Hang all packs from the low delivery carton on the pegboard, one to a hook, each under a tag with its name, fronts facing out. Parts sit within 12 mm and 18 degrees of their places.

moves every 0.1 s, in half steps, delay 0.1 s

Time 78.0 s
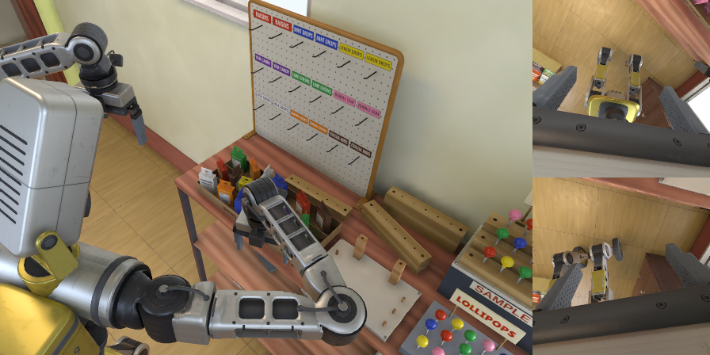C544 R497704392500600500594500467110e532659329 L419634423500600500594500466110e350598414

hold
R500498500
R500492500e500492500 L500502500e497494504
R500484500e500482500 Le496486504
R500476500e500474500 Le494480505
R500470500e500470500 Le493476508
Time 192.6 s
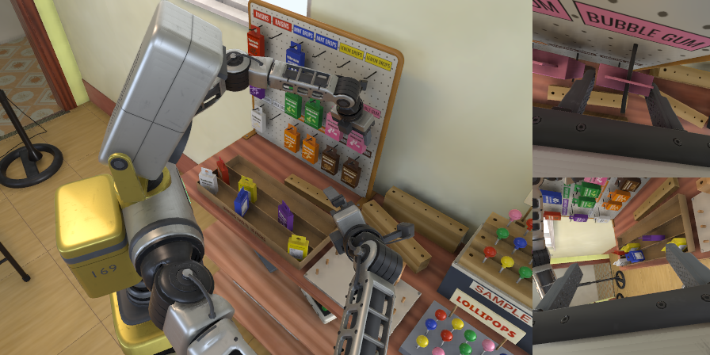C544 R539659386489547588544581462110e517645273 L566682477531590531571500429066e480625478

L449536429500572500500
L454534431498586501500
L457532432498590501500
L457532432499590503500e467518528
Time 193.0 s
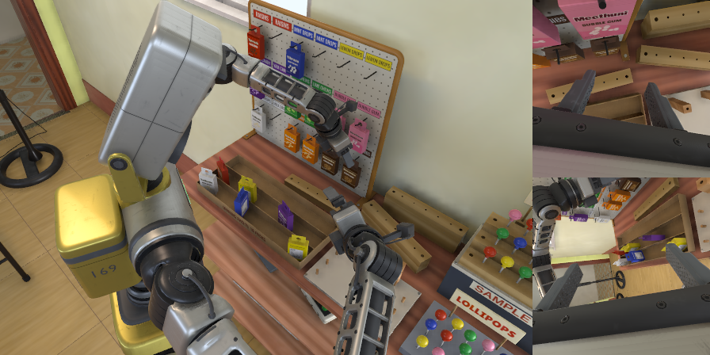C544 R539658386489547588544581462110e517645273 L554690461542590510522500402066e468627490

L457532432499592503500
L457532432500592500500
L455534433500592500500
L454534434500592500500
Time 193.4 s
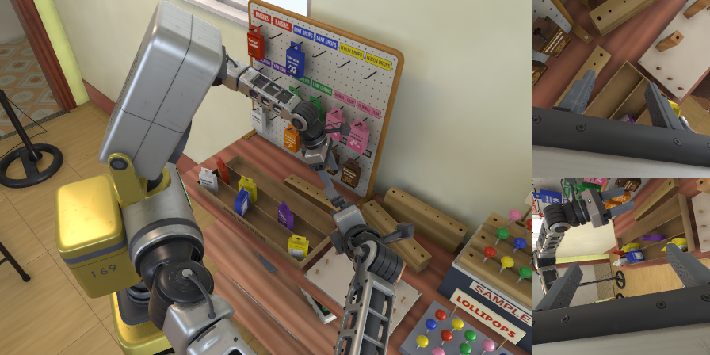C544 R539658386489547588544581462110e517645273 L545697446539590482457500410066e464633494

L454532434500592500500e511526495
Re500494500 L454534434500592500500
L454534436501592502500
L454536438501590502500
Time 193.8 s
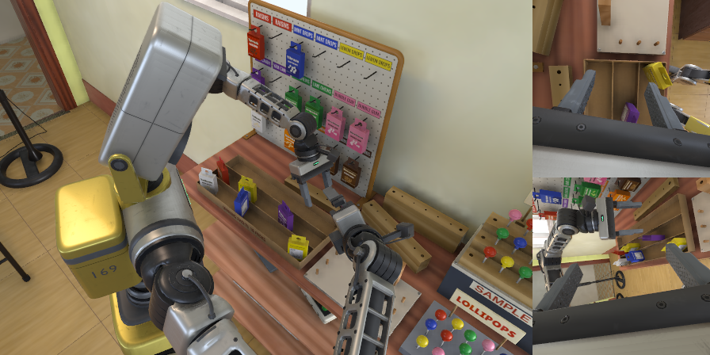C544 R539658386489547588544581462110e517644273 L535704432518591462410500457066e467638492

L452540439500588500500
L454540440499582498500
L463540449500558500500
L473536460500532500500
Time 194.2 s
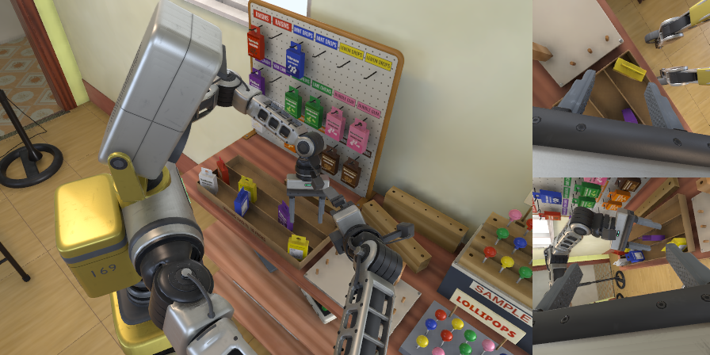C544 R539659386489547588544581462110e517645273 L525712419493591458401500517066e475646485

L485522479500512500500
L495508494
L500500500500500500500
hold
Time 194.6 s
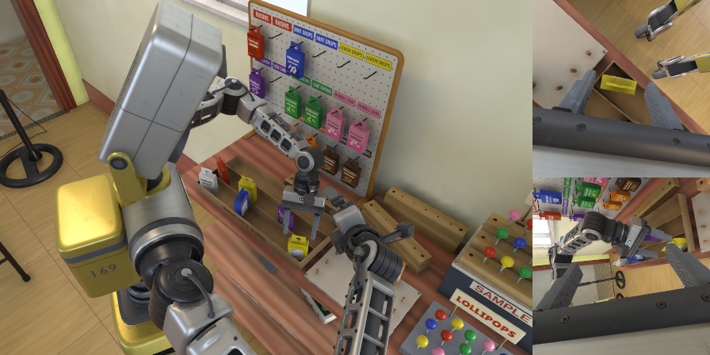C544 R539658386489547588544581462110e517645273 L522716415489591459403500525066e476648484

L500504500
L500522500500498500500
L498544501500496500500e504516494
L498558501e504522491
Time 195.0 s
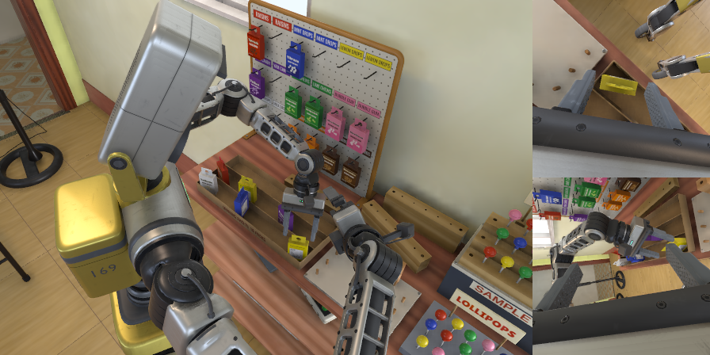C544 R539658386489547588544581462110e517645273 L522721415489591459403500524066e476650483

L498560501
L500552500
L500538500
L500520500
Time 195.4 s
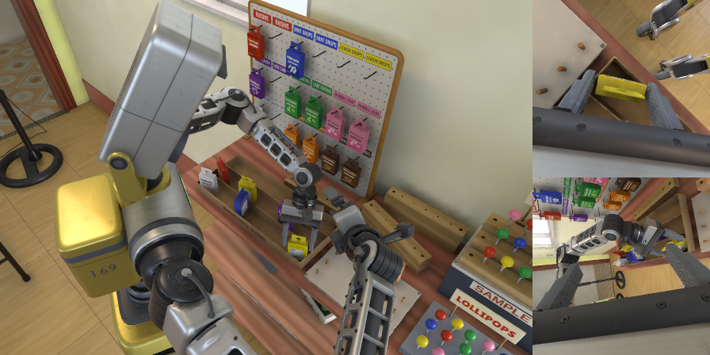C544 R539659386489547588544581462110e517645273 L522732415490591459403500524066e476655481

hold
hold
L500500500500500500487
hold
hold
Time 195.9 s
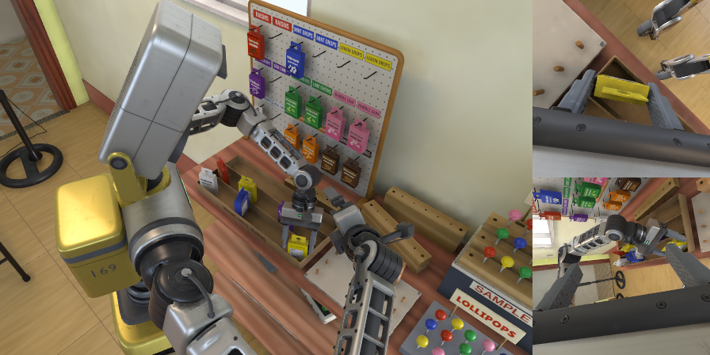C544 R539658386489547588544581462110e517645273 L522733415490591459403500524056e476656481

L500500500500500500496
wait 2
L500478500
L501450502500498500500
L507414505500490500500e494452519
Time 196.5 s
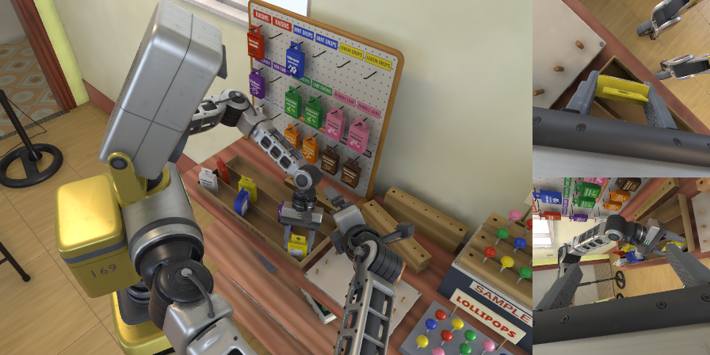C544 R539659386489547588544581462110e517645273 L522730415490591459403500524055e476653482

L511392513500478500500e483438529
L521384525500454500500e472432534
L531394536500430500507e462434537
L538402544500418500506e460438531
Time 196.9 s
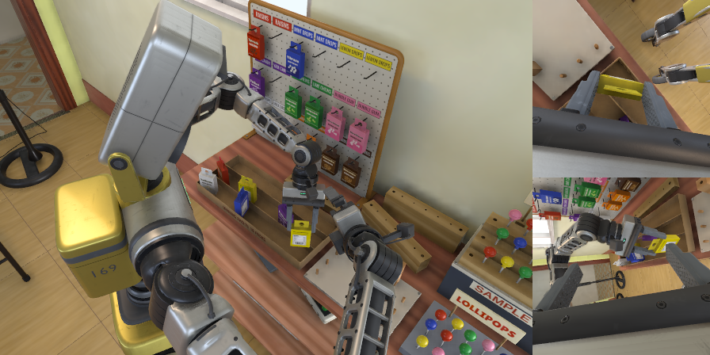C544 R539659386489547588544581462110e517645273 L524710418498591458400500506055e473643487

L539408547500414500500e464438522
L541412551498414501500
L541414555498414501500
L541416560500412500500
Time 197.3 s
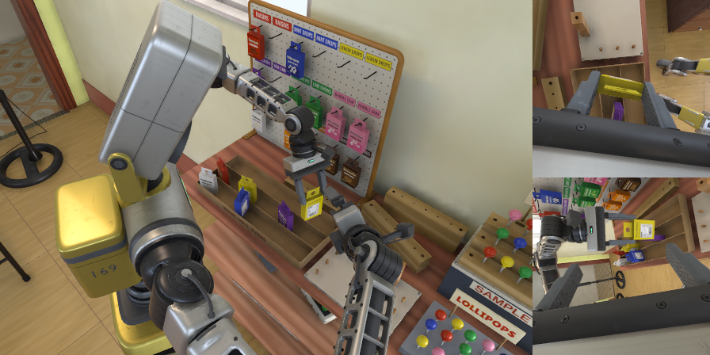C544 R539658386489547588544581462110e517645273 L534688430525591466420500440054e463627493

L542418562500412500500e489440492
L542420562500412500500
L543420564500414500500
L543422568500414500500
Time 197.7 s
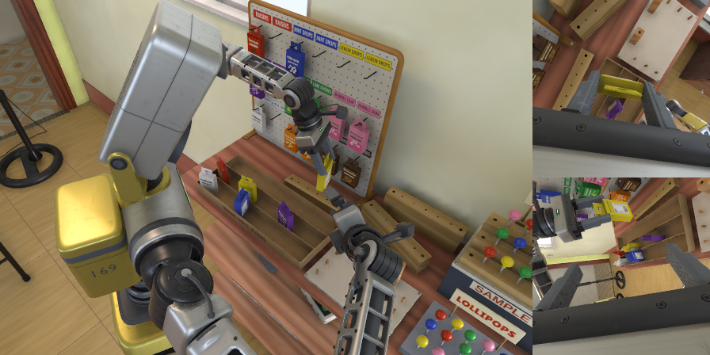C544 R539658386489547588544581462110e517645273 L542672441540591485464500407054e462618492

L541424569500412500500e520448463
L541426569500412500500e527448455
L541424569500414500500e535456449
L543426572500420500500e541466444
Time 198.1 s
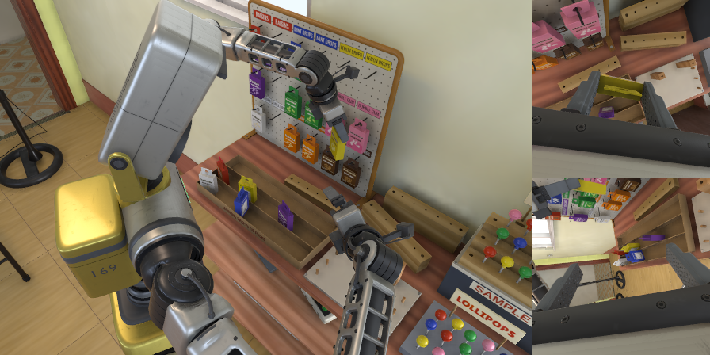C544 R539658386489547588544581462110e517644273 L552654458539591515535500406054e468605482

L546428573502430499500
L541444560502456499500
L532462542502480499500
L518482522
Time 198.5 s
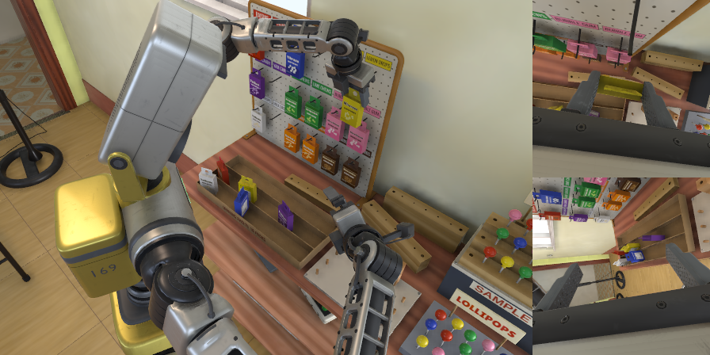C544 R539659386489547588544581462110e517644273 L561640471530591530571500429054e476603471

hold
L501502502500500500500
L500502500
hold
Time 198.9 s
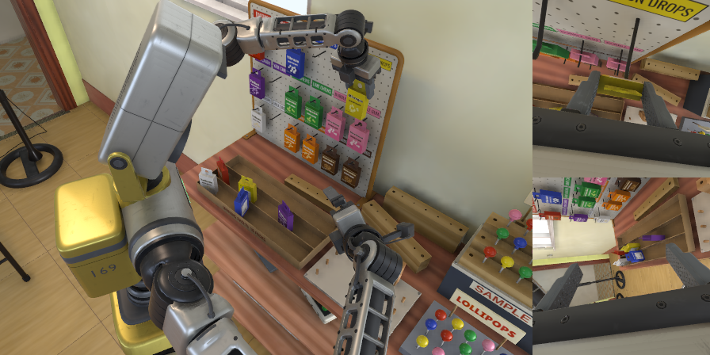C544 R539658386489547588544581462110e517644273 L562639473529591531572500430054e477603470

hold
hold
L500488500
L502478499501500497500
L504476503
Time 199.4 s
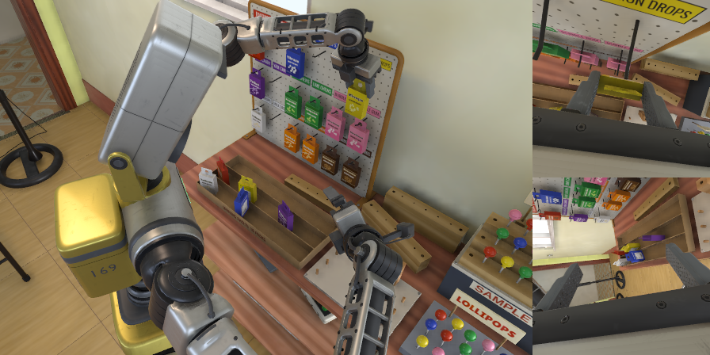C544 R539659386489547588544581462110e517644273 L562637473530590531572500430054e477602470

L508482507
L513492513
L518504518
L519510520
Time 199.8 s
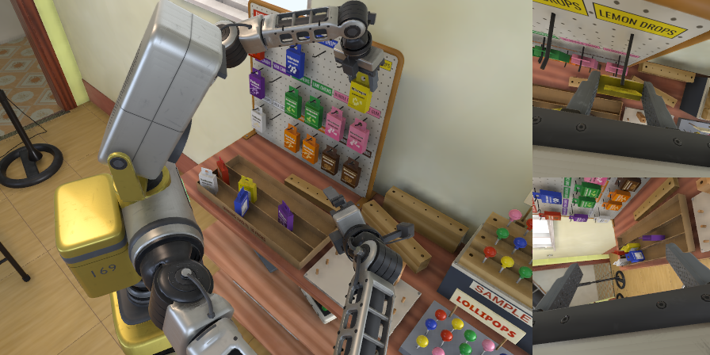C544 R539659386489547588544581462110e517644273 L564634475530590531572500430054e478602468

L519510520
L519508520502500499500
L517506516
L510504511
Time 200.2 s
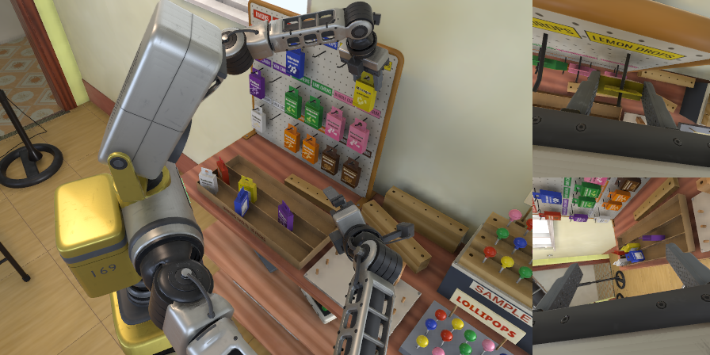C544 R539659386489547588544581462110e517644273 L568636479530590531572500430054e482605465

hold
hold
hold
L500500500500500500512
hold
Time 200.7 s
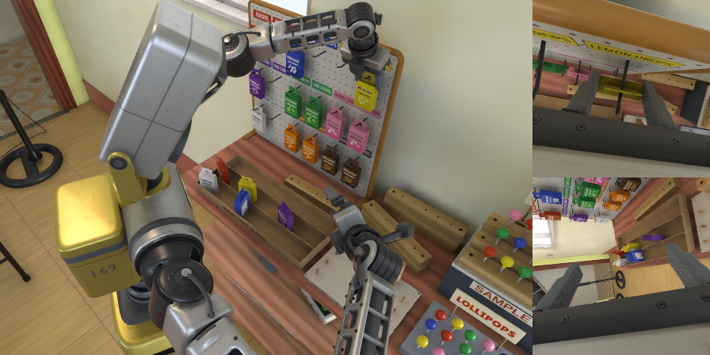C544 R539658386489547588544581462110e517644273 L569637480530590531572500430054e483606464

hold
hold
hold
hold
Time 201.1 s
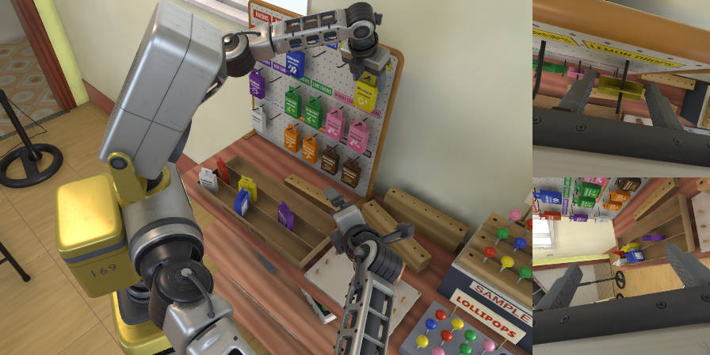C544 R539659386489547588544581462110e517644273 L569637480530590531572500430066e483606464

L485508483
L468520467500502500500e462482539
L449532461498514501500
L437544458498528501500
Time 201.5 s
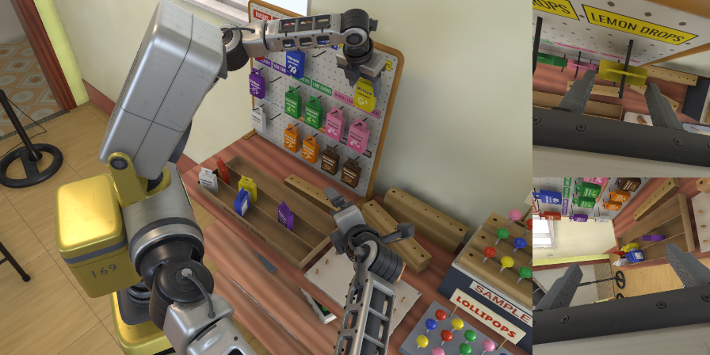C544 R539659386489547588544581462110e517645273 L563641475532590530569500427066e476604472

L432552458498540501500
L428558464497562504500e425520578
L426566472498582505500e419536579
L421572481498590505500e419552574
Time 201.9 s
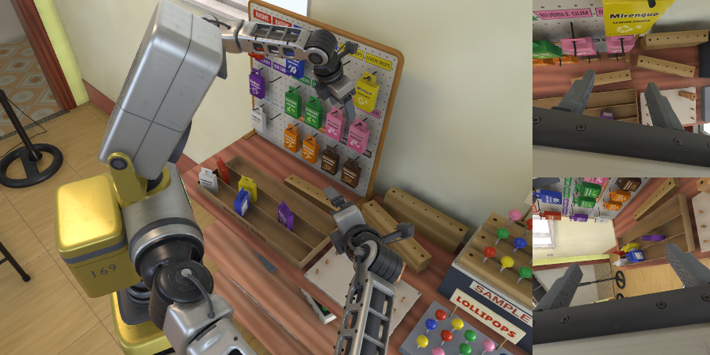C544 R539658386489547588544581462110e517645273 L548653467540591514532500405066e460608488

L421574486498592505500e422560563
L421572490498592505500e428560552
L421572495500590504500e433558540
L421574499502590504500e439554530
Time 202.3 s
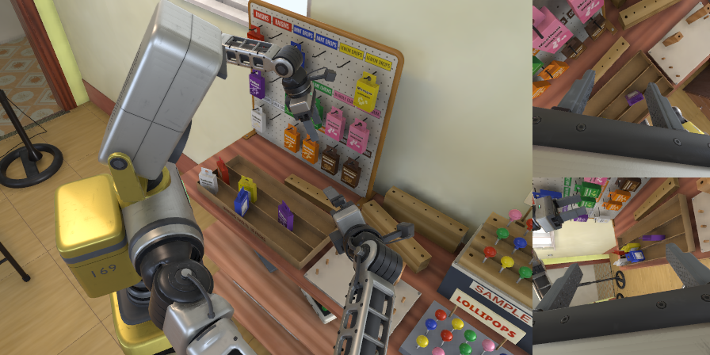C544 R539658386489547588544581462110e517645273 L531669465537592487466500406066e444620500

L420574502502592504500e446548522
L420574506502592504500
L419574509502592504500
L421576512504592503500
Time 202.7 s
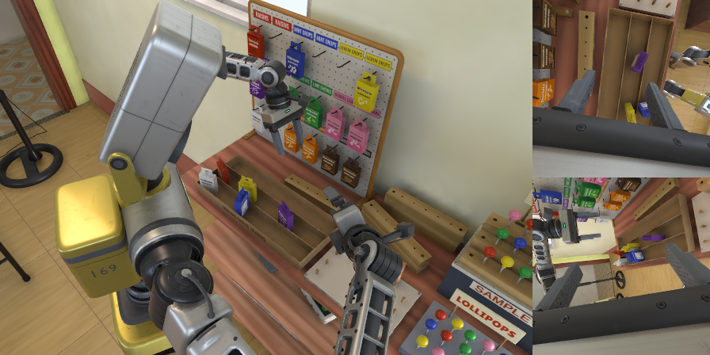C544 R539658386489547588544581462110e517645273 L514685466519593469415500447066e434630504

L420576515504590500500
L420576520504590500500e479524504
L421576521504590500500e487516502
L420582524504586500500
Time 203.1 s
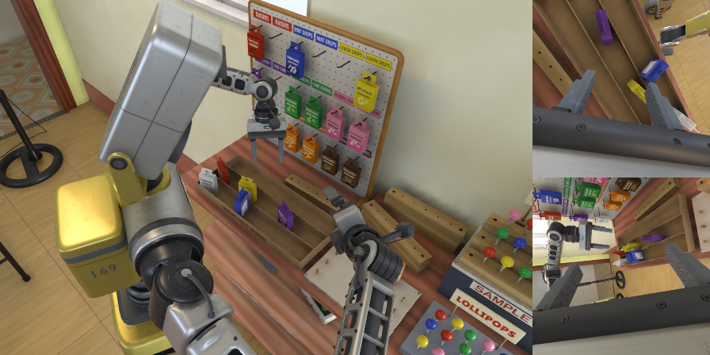C544 R539658386489547588544581462110e517645273 L497701470497594466401500510066e430636505

L423582525503572501500
L441568521502544499500
L464548513502520499500
L483524506
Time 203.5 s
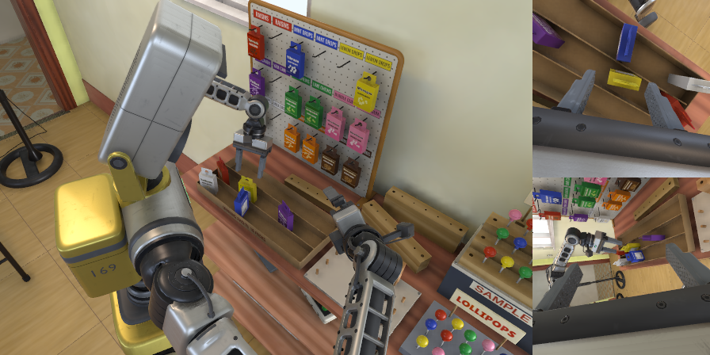C544 R539659386489547588544581462110e517644273 L484715474485594471411500545066e426640505

L496508502500502500500
L500500500
hold
L500506500
L500526500
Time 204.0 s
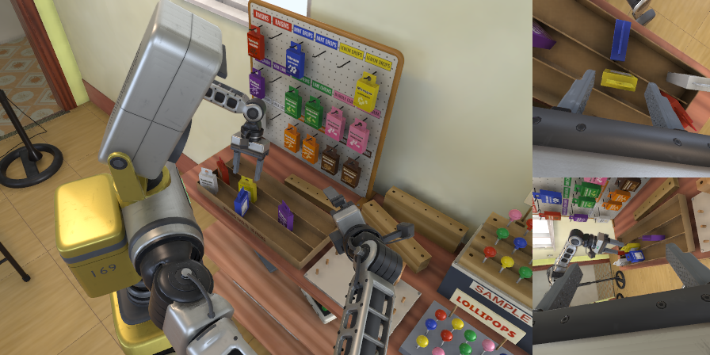C544 R539659386489547588544581462110e517644273 L484717475485594471411500546066e426640505

L498546501
L498558501
L500560500
L500550500e521510498
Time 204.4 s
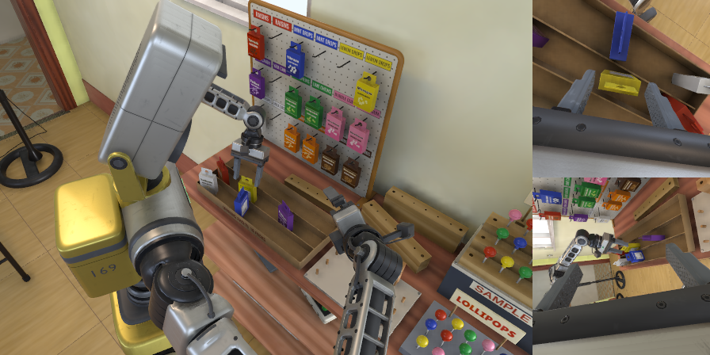C544 R539658386489547588544581462110e517644273 L483727475485594471411500546066e429644505

L500534500
L501516502
hold
L500500500
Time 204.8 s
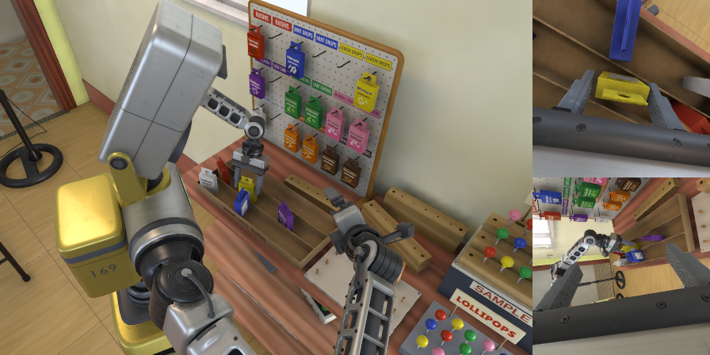C544 R539658386489547588544581462110e517645273 L483733475485594471411500546066e431645505

L500500500500500500486
hold
L500500500
hold
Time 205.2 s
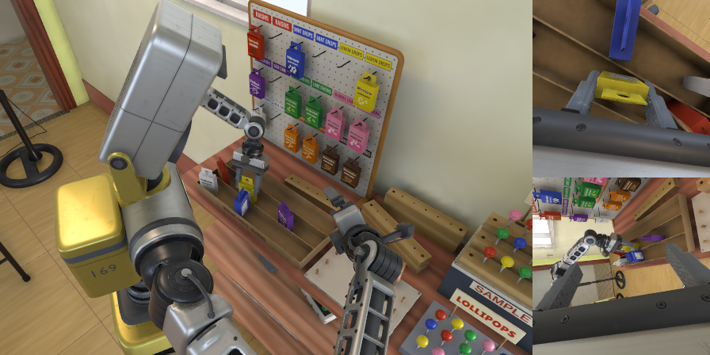C544 R539658386489547588544581462110e517645273 L483733475485594471411500546055e431645505

L500500500500500500496
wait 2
L500474500
L502444499500498500500
L511408499500486500500
L522384500500468500500
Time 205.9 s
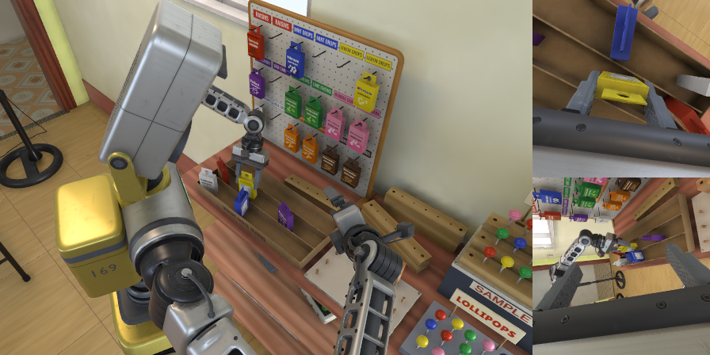C544 R539658386489547588544581462110e517645273 L484725475486595471410500544055e429643505

L538384499500442500500
L548398498500422500500
L556408501498412501500e490476498
L560412504498408501500e499474498
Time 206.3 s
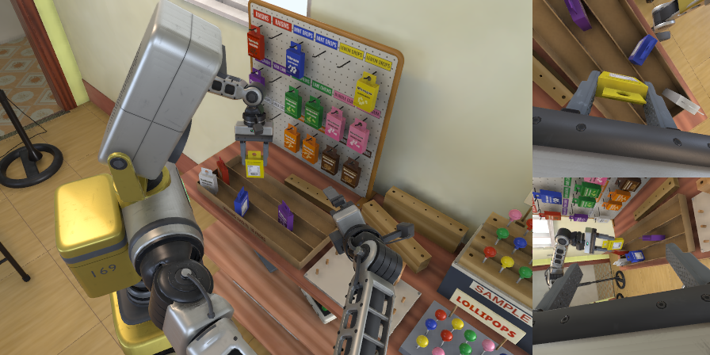C544 R539658386489547588544581462110e517644273 L494699475503595468400500492055e422636505

L563416506500408500500e506478499
L563418506500408500500e513474498
L566420507500408500500
L567420509500408500500
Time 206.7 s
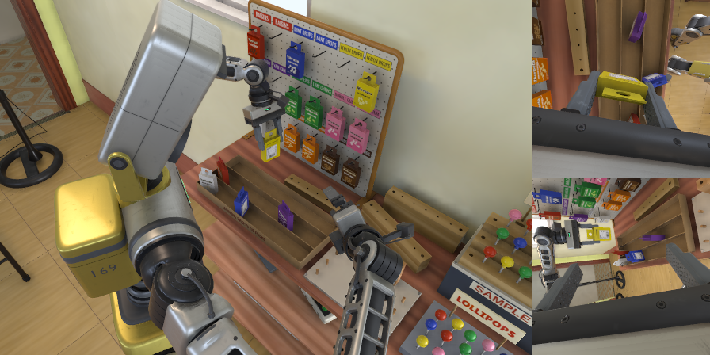C544 R539659386489547588544581462110e517645273 L506683476521595475422500437055e423632505

L568422511500408500500
L568422515500408500500
L568424515499408498500
L566424516499408498500e566444476
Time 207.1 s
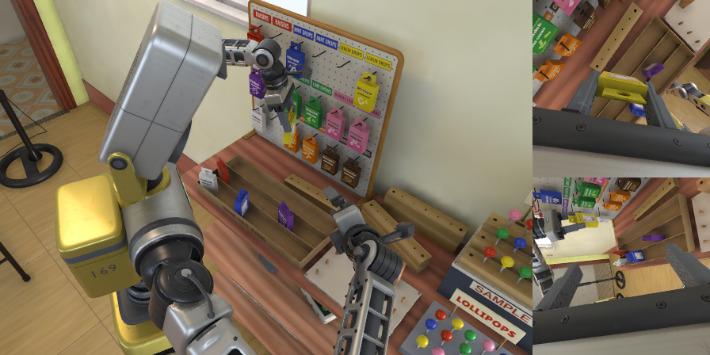C544 R539658386489547588544581462110e517645273 L522664479532595496487500401055e436623502

L567426518500406500500e574436465
L568426520500408500500
L572426522500412500500
L572426527502420499500
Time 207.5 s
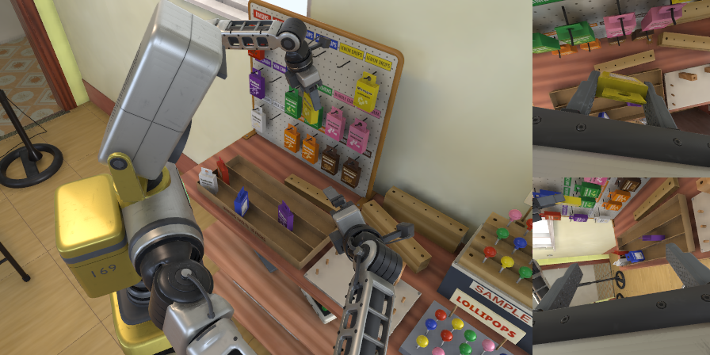C544 R539659386489547588544581462110e517645273 L537648483528595517551500414055e453610493

L561438528502446499500
L546458526501474497500
L525480519499492498500
hold
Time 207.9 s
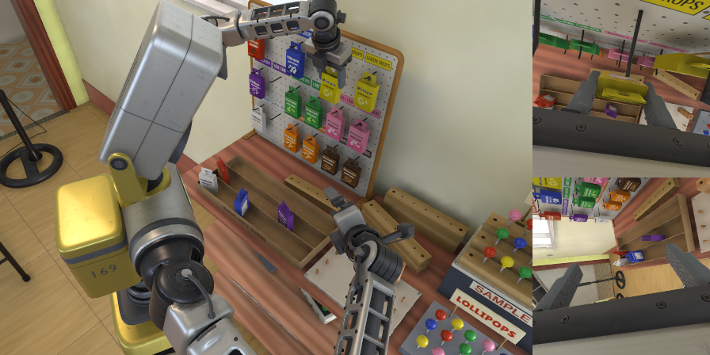C544 R539659386489547588544581462110e517645273 L547639487523594524572500430055e464606484

hold
hold
L509500509504500498500
L518502518504500496500
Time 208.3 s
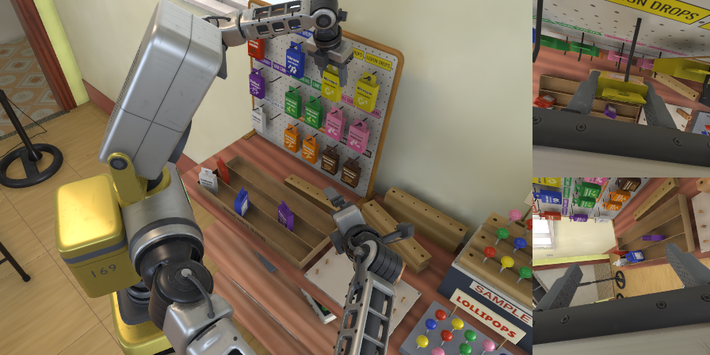C544 R539658386489547588544581462110e517645273 L547639488523594524572500430055e465606484

L524508521e513502491
L525510523e516502487
L522510522
L520510521
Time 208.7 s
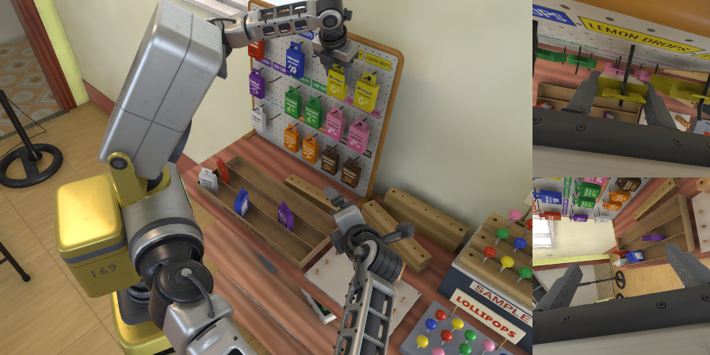C544 R539659386489547588544581462110e517645273 L553641493525594525572500430055e469607481

L512508514
L504502504
hold
hold
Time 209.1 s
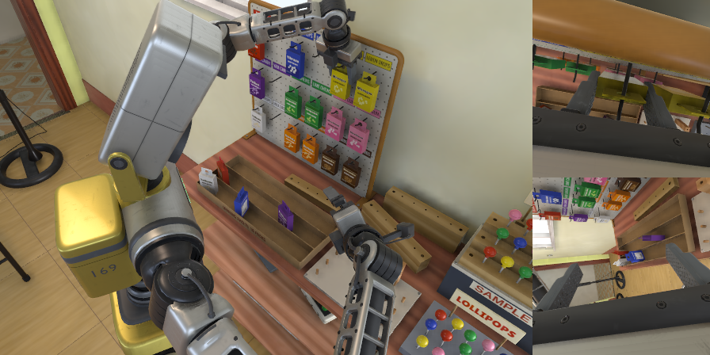C544 R539659386489547588544581462110e517645273 L554642495525594525572500430055e471608480

L499500498500500500512
hold
hold
hold
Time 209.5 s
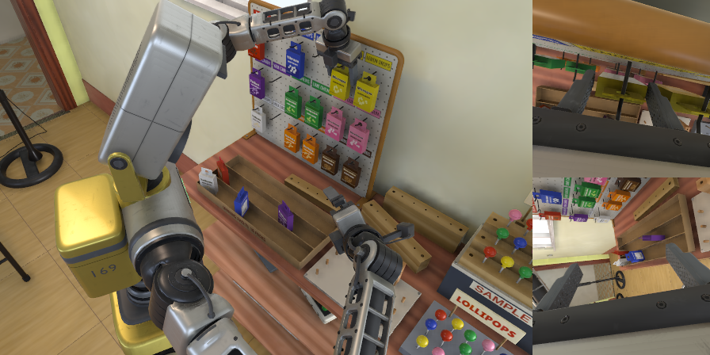C544 R539659386489547588544581462110e517645273 L554641495525594525572500430067e470608480

hold
hold
L486508485
L467520470500502500500
L445540458500508500500
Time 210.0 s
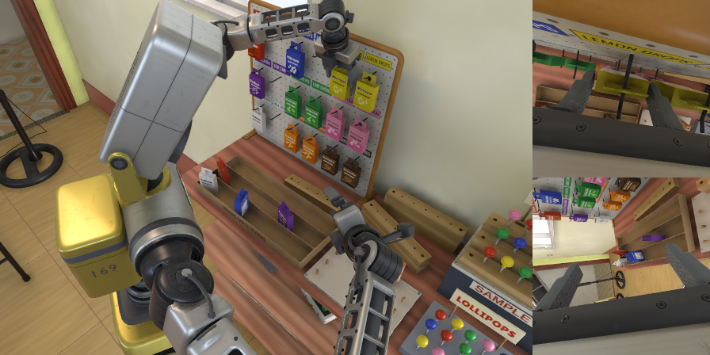C544 R539659386489547588544581462110e517645273 L551644492525594525571500430067e467608484

L429558453498516501500
L419574453497530504500e422524555
L412586454497542504500e419532552
L409592456497550504500
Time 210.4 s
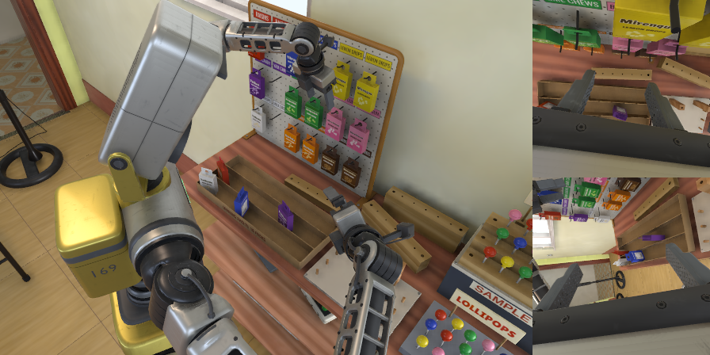C544 R539659386489547588544581462110e517645273 L537656483528594521559500419067e455611492

L408594459496552506500
L409594461496552506500
L409594461498552505500
L410594462498552505500
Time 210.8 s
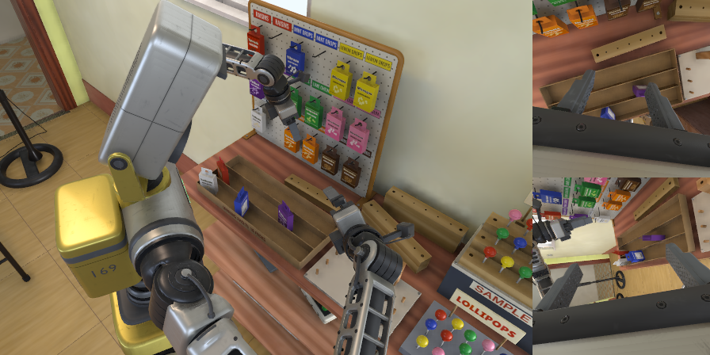C544 R539658386489547588544581462110e517645273 L515678474530595507521500402067e434624503

L410594462498552505500e429542511
L411596464500552504500
L410596467500552504500
L411596469501548506500
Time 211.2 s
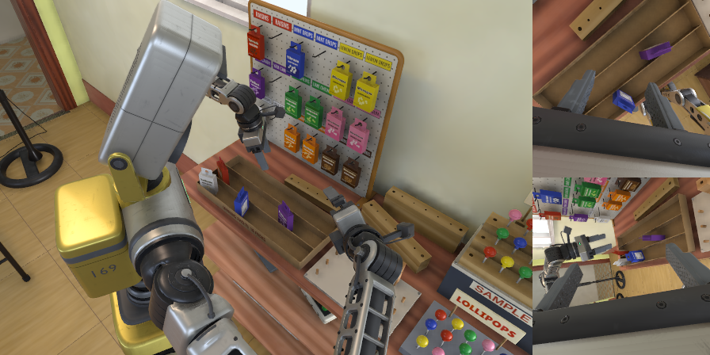C544 R539658386489547588544581462110e517645273 L495699466528596495482500402067e419634505

L416594470500542504500
L435576477499526503500
L456554484501512502500
L479530493
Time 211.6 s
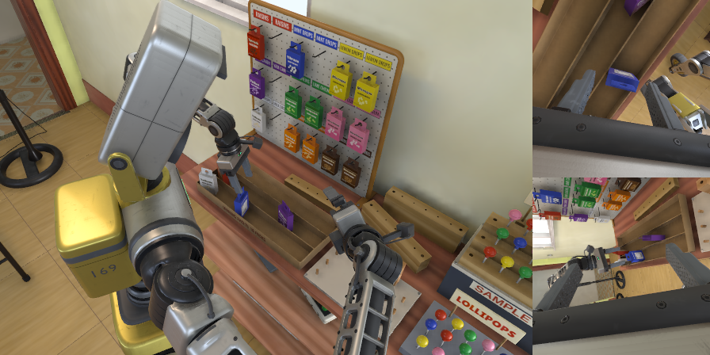C544 R539658386489547588544581462110e517645273 L481715461524597490462500408067e410639504

hold
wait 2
L500500500
L500502500
L502520499500504500500
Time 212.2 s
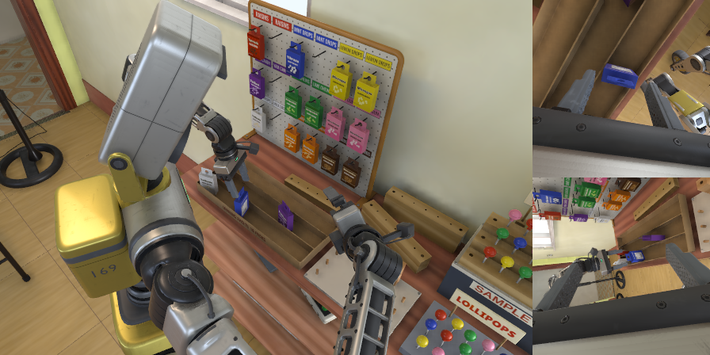C544 R539659386489547588544581462110e517645273 L480716461524597490462500408067e410640504

L502542499500508500500
L502558499
L500562500
L500554500
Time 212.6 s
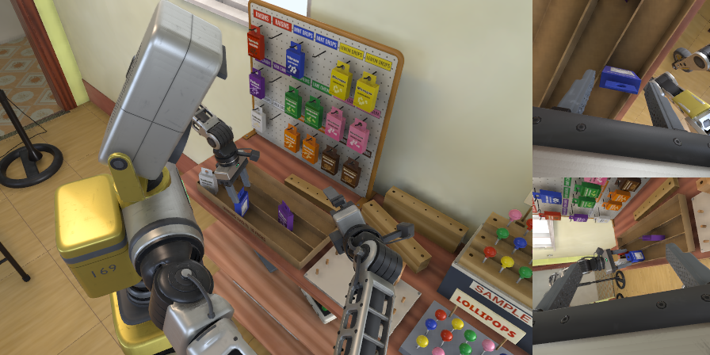C544 R539659386489547588544581462110e517645273 L481726461523597490458500409067e416642505

L500540500
L500522500
hold
hold
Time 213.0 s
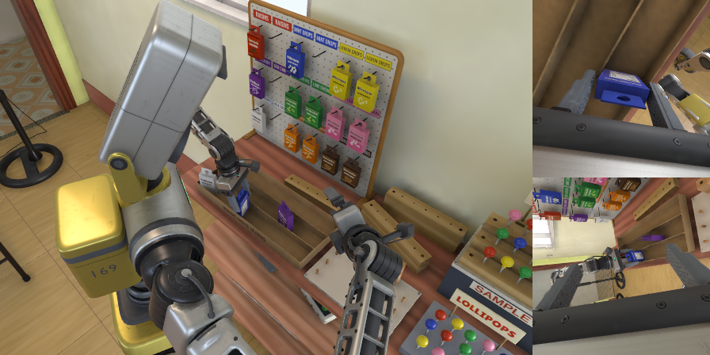C544 R539658386489547588544581462110e517645273 L481733461524597490458500409067e419643505

L498498501500500500486
hold
L500500500
hold
